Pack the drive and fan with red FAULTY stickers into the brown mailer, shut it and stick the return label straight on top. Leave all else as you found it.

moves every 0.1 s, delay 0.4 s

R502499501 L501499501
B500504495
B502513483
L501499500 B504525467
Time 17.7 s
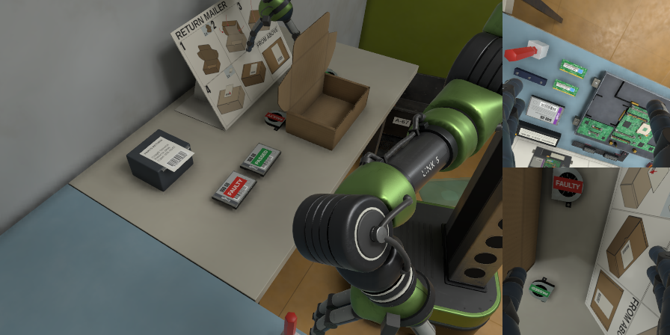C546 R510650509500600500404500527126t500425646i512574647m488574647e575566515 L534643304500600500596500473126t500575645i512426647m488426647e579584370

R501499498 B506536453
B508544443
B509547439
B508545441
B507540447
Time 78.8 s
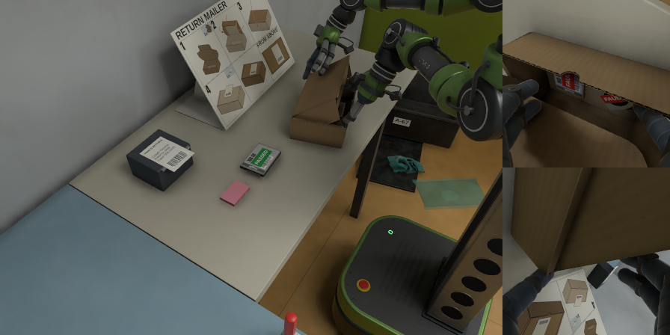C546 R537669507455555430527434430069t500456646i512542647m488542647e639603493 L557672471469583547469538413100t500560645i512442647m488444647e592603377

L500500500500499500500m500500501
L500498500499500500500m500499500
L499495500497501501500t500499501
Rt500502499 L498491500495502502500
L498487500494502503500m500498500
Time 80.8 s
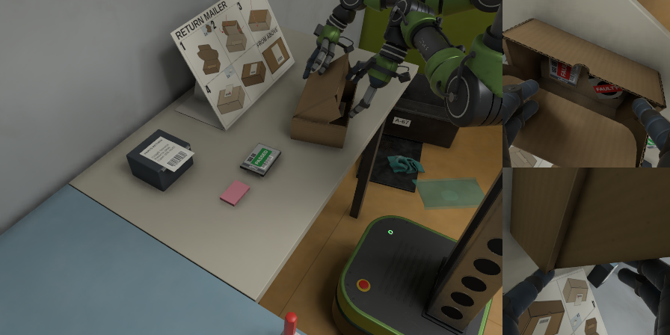C546 R537669508455555430527433431068t500457646i512543647m488542647e639603493 L561665471460586530488528405100t500559646i512442647m488441646e590604386

hold
R502501499501499501500 L500502499m500502500
R502502499502498501500 L502504499501498500500
R503502499504497503500i500495500 L504508498502498500500
R503502498506496504500 L505511497502498500500
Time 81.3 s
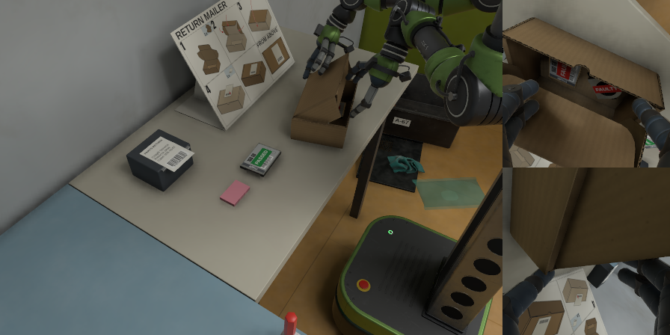C546 R537669507455555430527433431068t500457646i512543647m488542647e639603493 L561665472459586529490528404100t500559646i512442647m488441647e590604386

R503502498507496505500 L506514497503498499500
R504502498508496505500i500494500 L506515497503499499500
R504502498508495505500 L505516497503501499500
R504503498509495506500 L504516497503502500500
R503503498509496506500 L504516497503502500500
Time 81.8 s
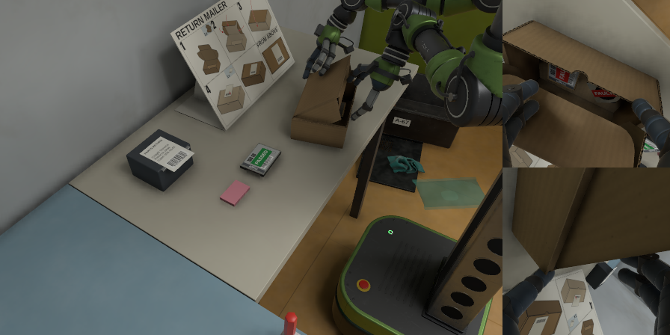C546 R538669507455556431531437429068t500457646i512543647m488542647e640604492 L562667471459586531491529405100t500559646i512442647m488441646e590604386

R504503498509496507500 L504515497502503500500
R504503498510496508500 L506511496502504500500m500502501
R504504498511496508500i500494499 L508507495501505500500
R504504498510497507500i500493499 L508503495501504500500
R504504498508497506500 L507501497500503500500
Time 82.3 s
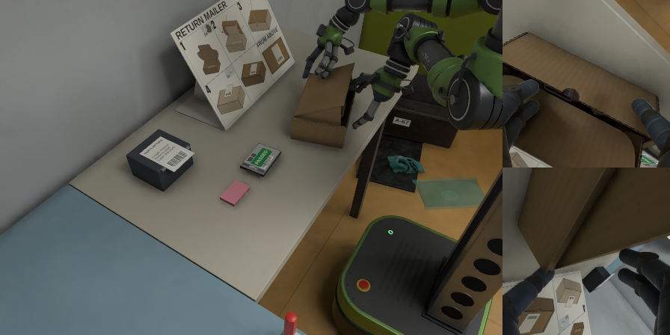C546 R538670507455560434539447425068t500457646i512543647m488542647e643604490 L564674471460585535489533406100t500559646i512442647m488442646e590604383

L505500498500502500500
Lm500499500
Lm500498499
hold
hold
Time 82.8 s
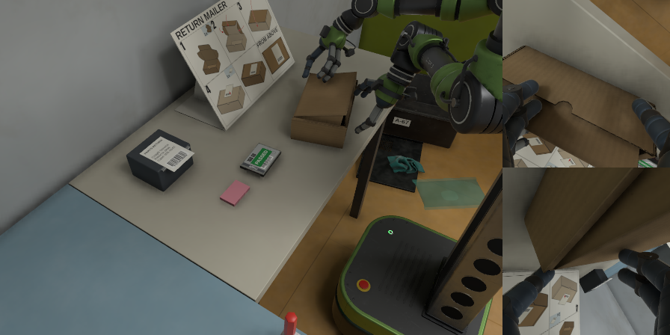C546 R539671506452563440547460421068t500457646i512542646m488542647e647604488 L567676469462584538483534408099t500559646i512442647m488444647e590603381

hold
Ri500494500
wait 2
R502501500502500501500 L504497493t500493500i500508500m500509500
R502502500504500502500 L507493486t500489500i500512500m500512500
R502503499506499504500 L503486478502498499500i500512500m500512500
R502503498509498506500i500494500 L494480473503497498500t500490499i500512500m500512500
R503503498510498507500 L482475471505495497500t500489499i500512500m500512500
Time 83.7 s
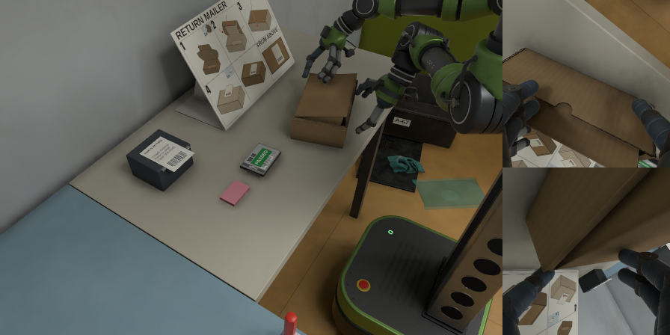C546 R539671506451563440548461421068t500457646i512542646m488542647e648604487 L567676469462584538483534408099t500559646i512442647m488442646e589603380

R503503498512498508500 L473473471506493497500t500489500i500512500m500512500
R503504498512499508500 L466476473507491497500t500488500i500512500m500512500
R502503499511499508500 L461480474508489498500t500488500i500512500m500512500
R502503499509499506500 L457487476509486498500t500488500i500512500m500512500
R502504499507499505500 L454493477510484498500t500488500i500512500m500512500
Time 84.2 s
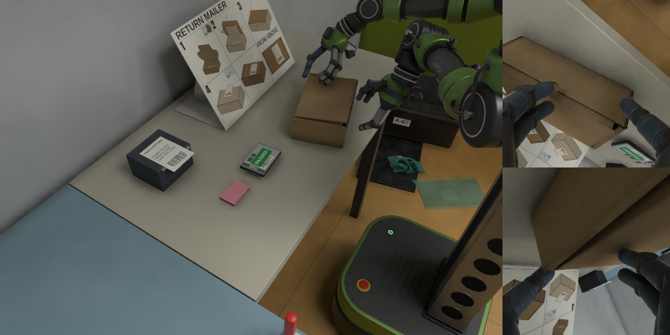C546 R540672506448565445551472419068t500457646i512541647m488542647e651604486 L565669460463584540487538408066t500543645i512460647m488460646e590601370

R502503499i500495501 L452498479511483498500t500488500i500507500m500510500
R502499500 L450500480512483499500t500494499i500505499m500505499
R502492500 L449501481512483499500t500498500i500503500m500503500
R501484500501500500500 L449502481513483499500t500495499i500505499m500504499
R500477499498503498500i500498500 L449503482513484500500t500487496i500510497m500509497
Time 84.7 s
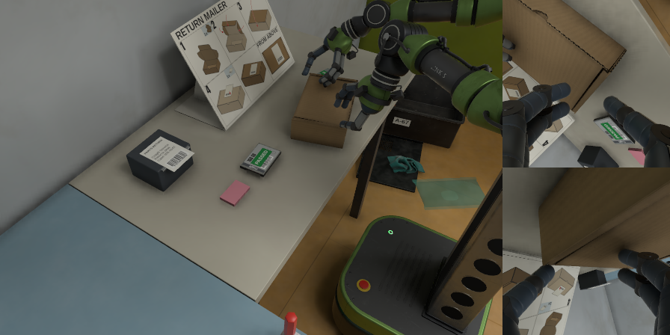C546 R540671506443566452554486417068t500457646i512542646m488542647e655604484 L548663449460581543505549413032t500526646i512477647m488477647e602598362

R500475496493508495500t500504499i500495499m500496500 L450504481514484500500t500498500i500502500m500501500
R500478493485516489500t500512500i500488499m500488500 L450505481514485500500t500494498i500506499m500505499
R500483491478524483500i500488500m500488500 L450506481514485500500t500506503i500496502m500496502
R500488490473531479500t500512500i500488500m500488500 L450506481513486501500t500504502
R499490491471535477500t500512500i500495500m500488500 L449506481513487502500t500505502
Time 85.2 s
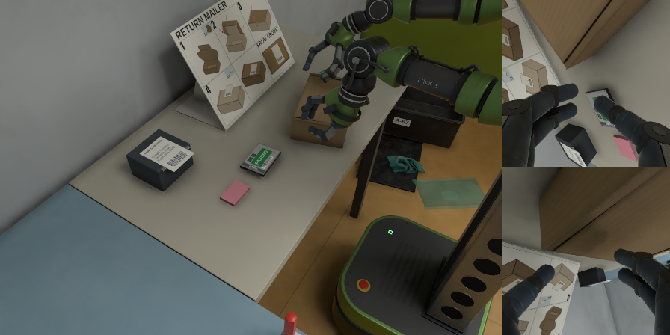C546 R540667505443567453552485416066t500457646i512538647m488542647e657604483 L527664442451573547525564427012t500514643i512485645m488485645e614598371

R499492492470539475500t500511500i500494500m500489500 L450506481512489502500
R500492493470541474500t500505500i500496500m500495500 L450506481512490503500
R500494493471543473500i500498500m500499500 L450505480512491503500
R501495494472544472500t500505498i500495499m500497499 L450505480511491504500
R500495496473546472500t500501500i500499500m500499500 L451504479510492504500
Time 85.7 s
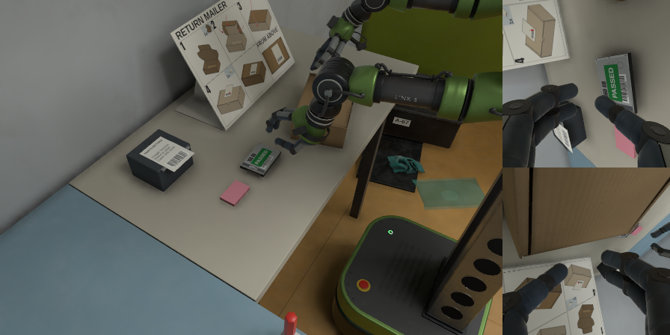C546 R540661502442566452511448415034t500473646i512524647m488526647e656604484 L506666434441563550537576447019t500518646i512482647m488483646e613601384

R500495497474547473500t500504499i500497499m500497499 L451503480509493504500
R500494499476549475500t500505499i500496499m500495499 L451502479508494505500
R500494500477550478500t500500501i500501500m500499500 L451501479507495505500
R500494502480552480500t500498501 L453500479506496506500
R500494504482553481500m500502501 L457498480505497506500
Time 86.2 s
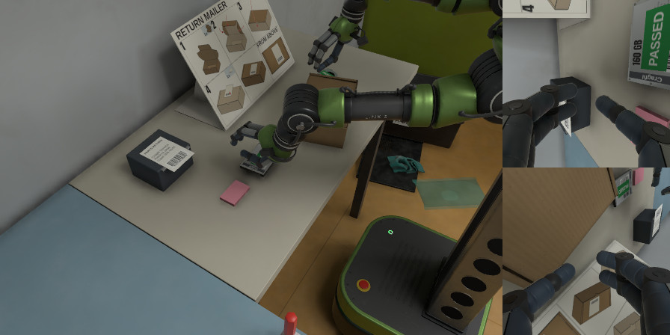C546 R540659500440571463443430457024t500479645i512519646m488521646e647604487 L485668426432552552539585465019t500519646i512482647m488482646e601604392

R500494507485554480500 L466498483504497505500
R500495509487554478500 L476498488503498503500
R500496511488553475500 L487499493
R500497513489551473500
R500498515490549471500
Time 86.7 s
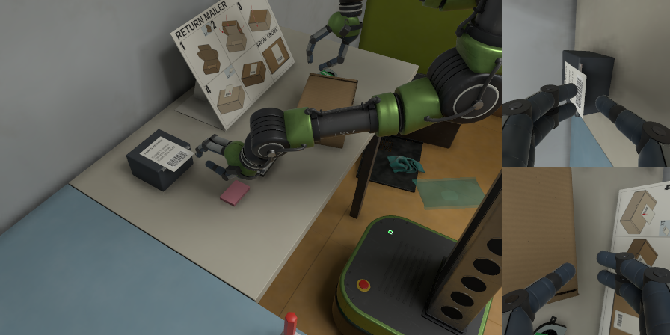C546 R539656501443581484419449530023t500479646i512520646m488519646e640604489 L465669418425541552534591476019t500519646i512482647m488482646e585604394

R501499515491545471500
R501499512493536476500
R501499509495526483500
R502499505497515490500
hold
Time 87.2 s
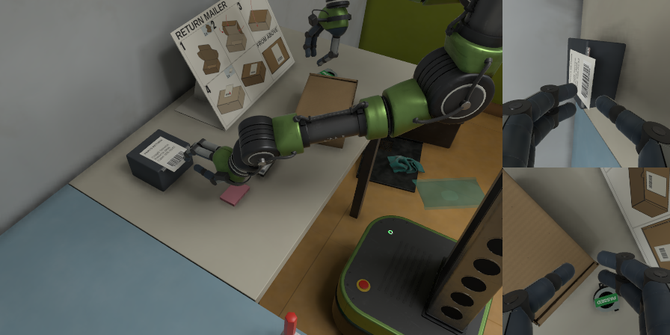C546 R539656506473596503452483586024t500479646i512520646m488520647e630602493 L460669415424539552532592478019t500519646i512482647m488482646e579604393

hold
hold
hold
hold
hold
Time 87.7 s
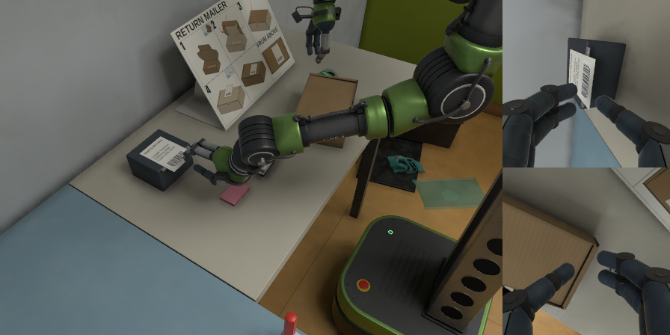C546 R539656509493600503477496597024t500479646i512520646m488520647e621599496 L460669415424539552532592478019t500519646i512482647m488482646e579604393

R501499501
R501499501 L501499501
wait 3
L499501501500500501500
L497504503501500502500
L494509506502500503500
L490513508502499503500
L487513509502499503500
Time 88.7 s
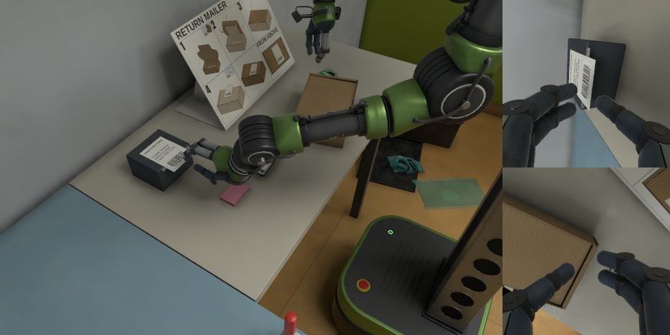C546 R539656509493600503477496597024t500479646i512520646m488520647e621599496 L460669415424539552532592478019t500519646i512482647m488482646e579604393

L486511510
L486506511
L487502510500500501500
L490500508
L494499505
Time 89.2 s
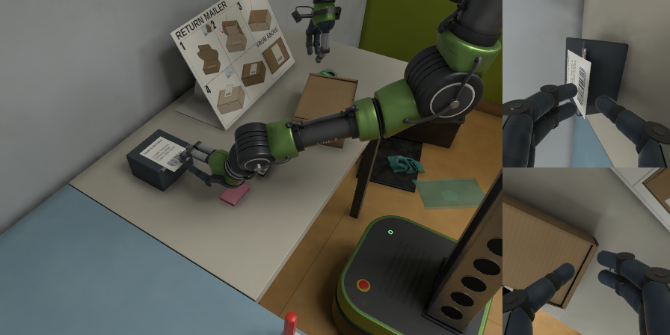C546 R539656509493600503477496597024t500479646i512520646m488520647e621599496 L456673418422535552529594481019t500519646i512482647m488482646e575603394

L497499503
hold
hold
Lt500495500i500505500m500504500
Lm500505500
